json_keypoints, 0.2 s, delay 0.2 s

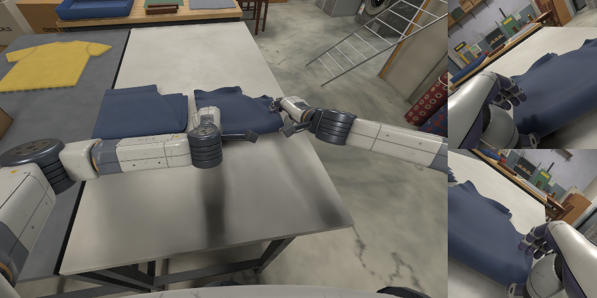R 602 -200 54, 38 19 -90, 89 20 42, 52, tips 15 13 124, 21 80 125, 4 80 125, -12 80 121, -28 83 110. L 572 -1 54, 43 -7 -90, -90 -7 -42, 52, tips 15 -13 124, 21 -80 125, 4 -80 125, -13 -81 122, -27 -83 109. Base. Head -3 52. Camera 125 -4 516, 62 -3 -78, -5 -100 0
{"right": {"points": [555.7, -222.5, 162.3, 569.9, -206.9, 38.9, 633.4, -192.7, 68.8], "thumb": [14.8, 13.5, 124.3], "index": [21.2, 80.3, 125.1], "middle": [3.9, 80.0, 125.5], "ring": [-12.4, 80.4, 121.3], "little": [-27.6, 83.2, 109.6]}, "left": {"points": [521.1, 8.0, 162.3, 540.0, -3.1, 39.0, 605.0, 1.9, 69.5], "thumb": [15.2, -13.3, 124.3], "index": [21.0, -80.3, 125.3], "middle": [4.2, -80.3, 125.5], "ring": [-12.5, -80.6, 121.5], "little": [-27.1, -82.7, 109.2]}, "base": [0.0, 0.0, 0.000], "head": [-0.050, 0.901]}

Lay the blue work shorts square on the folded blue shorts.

{"right": {"points": [554.9, -222.8, 138.3, 569.2, -207.1, 14.8, 632.7, -193.0, 44.7], "middle": [3.9, 79.5, 125.5], "ring": [-12.3, 80.6, 121.4], "little": [-27.5, 82.4, 109.5]}, "left": {"points": [520.2, 7.4, 139.0, 539.1, -3.7, 15.6, 604.1, 1.2, 46.1], "index": [21.0, -80.4, 125.2], "middle": [4.2, -79.9, 125.5], "ring": [-12.5, -80.8, 121.5], "little": [-27.2, -82.4, 109.2]}}
